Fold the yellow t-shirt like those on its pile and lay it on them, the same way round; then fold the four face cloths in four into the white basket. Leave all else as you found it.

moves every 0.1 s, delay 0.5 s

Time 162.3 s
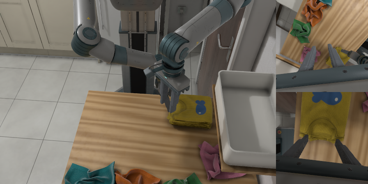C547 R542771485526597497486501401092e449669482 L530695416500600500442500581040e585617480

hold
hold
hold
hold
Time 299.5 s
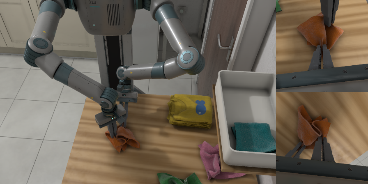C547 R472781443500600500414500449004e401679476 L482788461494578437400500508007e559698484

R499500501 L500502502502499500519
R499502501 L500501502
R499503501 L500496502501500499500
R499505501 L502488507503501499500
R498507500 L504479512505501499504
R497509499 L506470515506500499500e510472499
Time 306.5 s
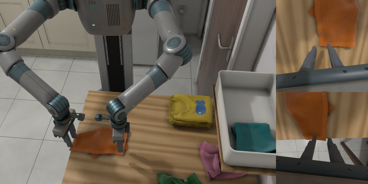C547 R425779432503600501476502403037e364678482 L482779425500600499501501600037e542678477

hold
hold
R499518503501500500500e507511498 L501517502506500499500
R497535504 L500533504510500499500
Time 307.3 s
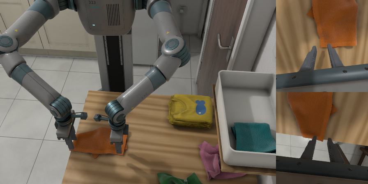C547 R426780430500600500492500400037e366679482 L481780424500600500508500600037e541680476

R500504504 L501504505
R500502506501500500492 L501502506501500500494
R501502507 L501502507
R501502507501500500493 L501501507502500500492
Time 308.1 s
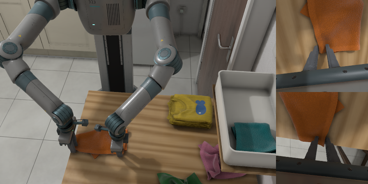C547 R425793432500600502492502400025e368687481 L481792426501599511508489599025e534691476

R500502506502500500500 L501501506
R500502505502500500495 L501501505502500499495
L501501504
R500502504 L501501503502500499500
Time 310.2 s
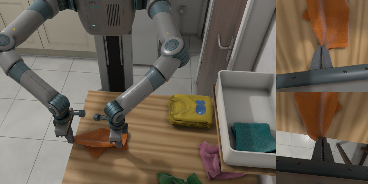C547 R423778433500600501492501400003e362677483 L480778428500600504508496600004e541679476

R495443489495500501500e497472507 L498443490494500501500
R495445488494500501500e498473507 L498445490494500500500
R495450488494500501500e499477506 L498450491494500500500
R495460491494500501500e498481506 L498460493494500500500
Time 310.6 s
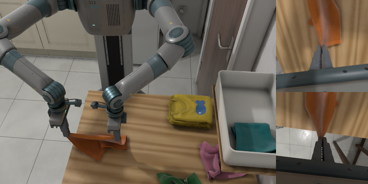C547 R421761431500600495492495400003e358666485 L479762426499600496508505600004e544666478

R496471494494500501500e498486505 L499471496495500500500
R497486500494500501500 L500486501494500500500
R498499507494500501500 L502499507494500500500
R500511516494500501500 L503511515493500501500
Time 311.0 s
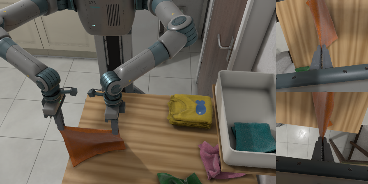C547 R420743427500599490492490401003e357656488 L478744422499599489508511599004e545656480

R502518523494500501500 L504519521494500501500
R502523528494500501500 L504524527494500501500
R503525530494500501500 L504526530494500500500
R503526532494500501500e491507503 L505527533494500500500
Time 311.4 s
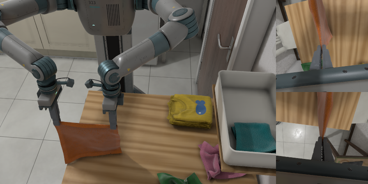C547 R419733425499599483492483402003e355650490 L477733420498599483508517598004e546649482

R503526534494500501500e493507502 L505526534494500500500
R503526536494500500500e493508502 L505526536494500501500
R503527538494500500500 L505527537494499501500
R503528539494500500500 L505528539494499500500
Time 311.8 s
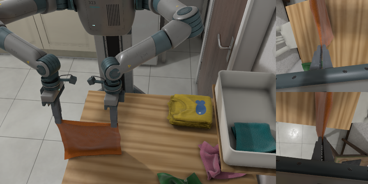C547 R419737430498597476492476403003e351650492 L478737426497597476508524597004e551649483

R503529540494500501500 L505529539494500500500
R503530540494500501500 L505530539494500500500e501518496
R504531540494500501500 L505532540494500500500e500521495
R504531540494500501500 L505532539494500500500e498524494
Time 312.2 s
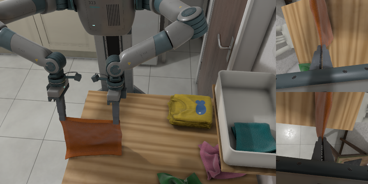C547 R420745440498595470492470405003e348652493 L479745436497595469508531595004e555651484

R503530540494500501500 L505530539494500501500e498528495
R503527538495500501500 L504527537495500501500
R503524537496501501500 L504524536495500500500
R503520535497501500500 L504520534496499500500
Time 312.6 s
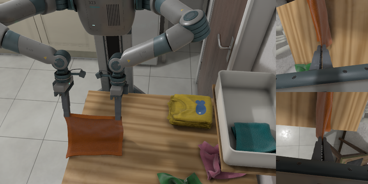C547 R421754452498593463492463407003e347657493 L479754448497593463508537592004e557655484

R503516532497500500500 L504517532497499500500
R502511523 L503511523
R501506514
hold
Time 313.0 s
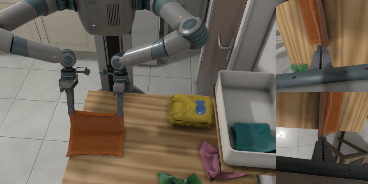C547 R422764464497590457493457410003e348665491 L480764459496590457507543590004e557662482

hold
hold
hold
hold
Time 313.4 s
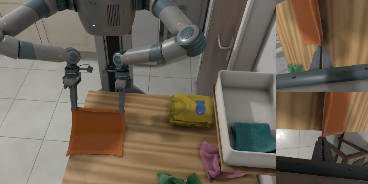C547 R423769474497589454493454412003e350673489 L481770469496588454507547588004e556670481

R499497493506500500500e499484502 L502497495506500499500
R498493483512500500500e495473505 L502493488512500498500
R498491473518500499500e493468507 L501491480517500498500
R498492468520501498500 L500493476519500498500
R497497464520501498500 L499497470520500498500
R497502461520501498500 L499502465521500498500
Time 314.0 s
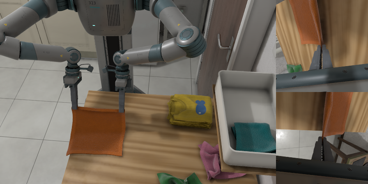C547 R423770475497589454493454412003e351674488 L481770470496588453507547588004e556671481

R497508459520500498500 L498508461521499498500
R497512458520500498500 L498512458520499498500
R497518458520500498500 L498518457520500498500
R497522459519500498500 L499522458519500499500
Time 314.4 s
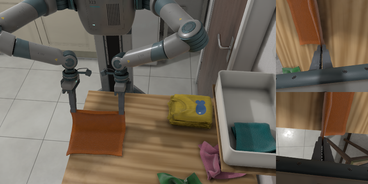C547 R422768468497595468493468405003e349665490 L481768465497594467508533594004e557663482

R497526461519500498500 L499526461519500499500
R498528465518500498500 L499528465518500499500
R498527470516500498500 L499527470516500498500
R498525475513500498500 L499525475514500498500
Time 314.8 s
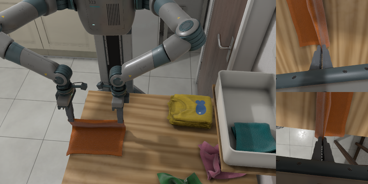C547 R422770454499600490492490401003e351665489 L481770453499599490508510599004e553663481

R498522480512500499500 L500522480512500498500
R498520484511500499500 L500520484511500499500
R498518488511500500500 L501518487511500499500
R498516491510500500500 L501516491511500498500
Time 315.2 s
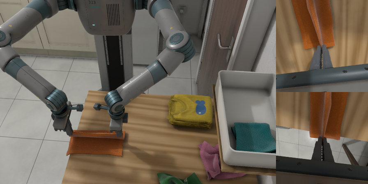C547 R421777441501599512492512401003e361676484 L480777439500599511508489599004e543676477

R499511495508500500500 L501511496
hold
hold
hold
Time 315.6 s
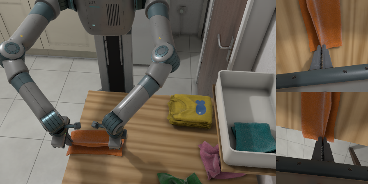C547 R421785433503596527492527404003e373687480 L479785431501597526508474596004e529688475

L502500504501500500500
hold
hold
hold
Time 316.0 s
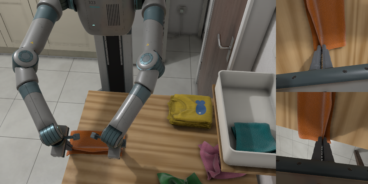C547 R421789430504593536492536407003e383695479 L479789427502594535507465593004e515697476

R499500503500500500510 L502500503500500499510
R499500503500500500507 L502500503500500499506
L501499502
hold
